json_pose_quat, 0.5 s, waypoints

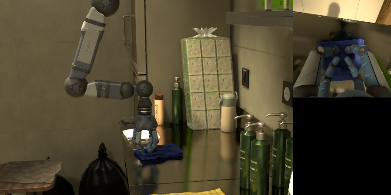R 47 -130 826, 0 1 -100, 95 -32 0, 26, tips 0 -22 146, 21 0 146, 0 21 145, -20 0 145. Base. Camera -1540 -535 1369, 95 24 -20, 24 -97 -3
{"arm": {"position": [0.047, -0.130, 0.826], "rotation": [0.002, -0.812, -0.583, -0.002], "gripper": 0.026, "thumb": [0.000, -0.022, 0.146], "index": [0.021, 0.000, 0.146], "middle": [0.000, 0.021, 0.145], "ring": [-0.020, 0.000, 0.145]}, "base": [0.000, 0.000, 0.000]}

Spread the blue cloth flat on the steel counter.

{"arm": {"position": [0.047, -0.130, 0.822], "gripper": 0.019, "thumb": [0.000, -0.016, 0.147], "index": [0.018, 0.000, 0.147], "middle": [0.000, 0.017, 0.147], "ring": [-0.017, 0.000, 0.147]}}
